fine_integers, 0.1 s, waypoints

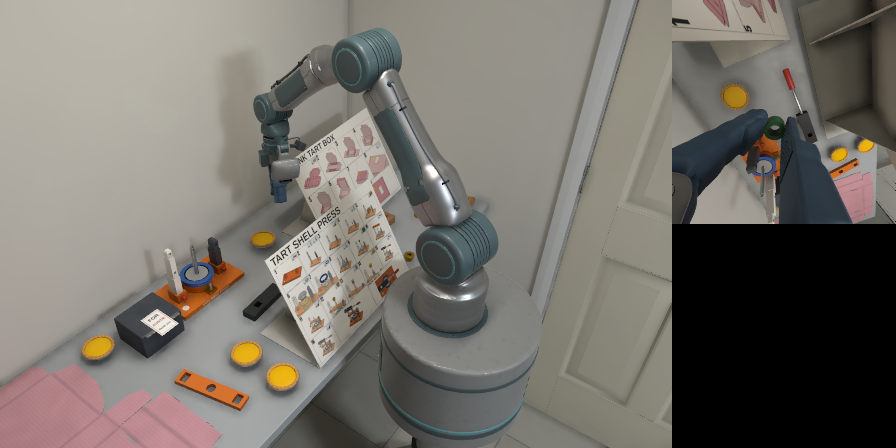R 522 -254 233, -6 13 -99, -57 81 14, 22. Base. Camera -8 939 1119, 24 -76 -60, -96 -30 0
52163,-25353,23281,9424,-29695,-2262,2200,0,0,0

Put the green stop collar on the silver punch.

59569,-17263,22107,13356,-28217,-986,93,2,-28,0
